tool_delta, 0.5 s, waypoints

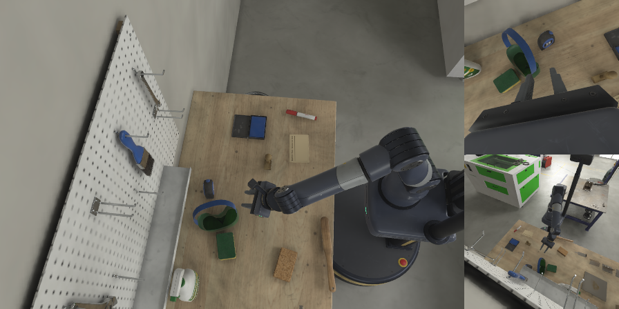R -28 1208 356, -57 78 25, 26 -11 96, 35. Camera 2298, -6 91 40, 100 7 0

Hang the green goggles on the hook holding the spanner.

R496449514449533527509
